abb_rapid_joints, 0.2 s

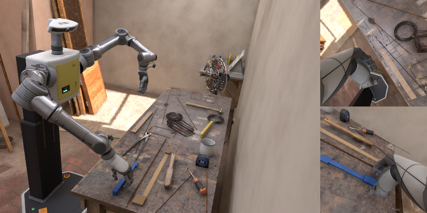R joints 86 73 -117 84 -91 20 -139, 676 -392 37, -5 12 -99, 100 -5 -6, 43, tips 14 21 134, 24 80 136, 6 81 136, -11 81 131. L joints 90 99 -98 113 -75 72 -60, 476 347 201, 2 -64 -77, 3 -77 64, 24, tips 15 -31 134, 25 -70 136, 6 -71 135, -11 -71 131. Torso joints 782. Base. Camera 1069 -1296 865, -24 88 -41, 95 30 9
T_ROB_R: MoveAbsJ [86.2,72.9,-116.5,84.2,-90.7,20.4,-139.2], vmax, fine, tool0;
T_ROB_R: g_MoveTo 43.2;
T_ROB_R: Set_thumb [13.7,21.1,134.0];
T_ROB_R: Set_index [24.3,80.4,135.7];
T_ROB_R: Set_middle [6.1,80.7,135.7];
T_ROB_R: Set_ring [-11.1,80.9,131.2];
T_ROB_L: MoveAbsJ [90.1,98.6,-97.6,113.3,-75.0,72.1,-59.7], vmax, fine, tool0;
T_ROB_L: g_MoveTo 23.5;
T_ROB_L: Set_thumb [15.3,-30.7,133.8];
T_ROB_L: Set_index [24.8,-70.3,135.6];
T_ROB_L: Set_middle [6.2,-70.6,135.2];
T_ROB_L: Set_ring [-11.2,-71.2,131.1];
Set_torso [782.0];
Set_base [0.0,0.0,0.0];

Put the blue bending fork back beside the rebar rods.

T_ROB_R: MoveAbsJ [88.3,75.8,-115.3,86.4,-89.2,23.3,-141.2], vmax, fine, tool0;
T_ROB_R: g_MoveTo 43.1;
T_ROB_R: Set_thumb [13.6,21.2,134.0];
T_ROB_R: Set_middle [6.2,80.6,135.7];
T_ROB_R: Set_ring [-11.1,80.5,131.2];
T_ROB_L: g_MoveTo 23.9;
T_ROB_L: Set_thumb [15.2,-30.9,133.8];
T_ROB_L: Set_index [24.7,-71.0,135.0];
T_ROB_L: Set_middle [6.6,-71.2,135.3];
T_ROB_L: Set_ring [-11.2,-71.4,131.0];
Set_base [0.0,0.1,0.0];
